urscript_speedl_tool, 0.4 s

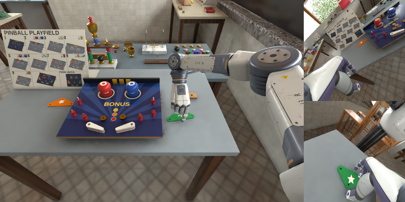R 133 508 452, 0 100 0, 5 0 -100, 46, tips 15 5 124, 15 89 125, 7 44 74, -10 41 66, -22 39 60. L -505 322 142, 0 100 0, 12 0 -99, 18, tips 15 -24 124, 15 -70 125, 6 -44 74, -10 -40 66, -21 -39 59. Base. Head -13 44. Camera 1329, 0 70 72, 100 0 0

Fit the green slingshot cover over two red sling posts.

speedl(in_tool([-0.002, 0.000, 0.016, 0.00, 0.00, 0.00]), a=5) # right
rq_move(132) # right
set_thumb([0.000, 0.000, 0.000]) # right
set_index([0.000, 0.000, 0.000]) # right
set_middle([0.000, 0.000, 0.000]) # right
set_ring([0.000, 0.000, 0.000]) # right
set_little([0.000, 0.000, 0.000]) # right
speedl(in_tool([0.000, 0.000, 0.000, 0.00, 0.00, 0.00]), a=5) # left
rq_move(207) # left
set_thumb([0.000, 0.000, 0.000]) # left
set_index([0.000, 0.000, 0.000]) # left
set_middle([0.000, 0.000, 0.000]) # left
set_ring([0.000, 0.000, 0.000]) # left
set_little([0.000, 0.000, 0.000]) # left
set_base([0.000, 0.000, 0.000])
set_head([0.00, 0.00])
